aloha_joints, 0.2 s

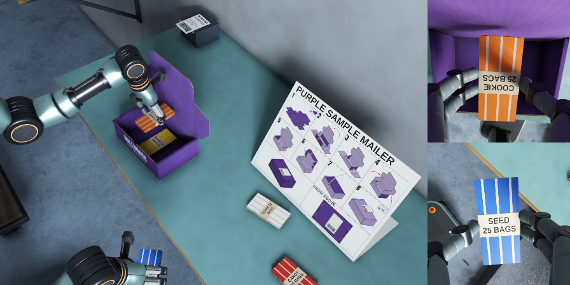R joints -5 8 131 22 -101 43, 438 -201 174, 38 24 -89, 81 -55 20, 49, tips 0 -33 146, 12 33 147, -12 34 146. L joints 34 5 75 1 -99 105, 627 287 139, 18 5 -98, 30 -95 0, 49, tips 0 34 145, 12 -32 146, -12 -32 146. Torso joints 851. Base. Camera 406 -661 1150, 26 59 -77, 91 -41 0
[0.594, 0.085, 1.316, 0.024, -1.723, 1.838, 0.39, 0.000, 0.034, 0.145, 0.012, -0.032, 0.146, -0.012, -0.032, 0.146, -0.082, 0.148, 2.290, 0.379, -1.762, 0.758, 0.39, 0.000, -0.033, 0.146, 0.012, 0.033, 0.147, -0.012, 0.034, 0.146, 0.851, 0.000, 0.000, 0.000]

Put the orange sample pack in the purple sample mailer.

[0.575, 0.080, 1.271, 0.019, -1.659, 1.839, 0.27, 0.000, 0.030, 0.144, 0.012, -0.030, 0.146, -0.012, -0.028, 0.145, -0.081, 0.147, 2.289, 0.378, -1.763, 0.757, 0.27, 0.000, -0.028, 0.145, 0.012, 0.027, 0.146, -0.012, 0.033, 0.146, 0.851, 0.000, 0.000, 0.000]
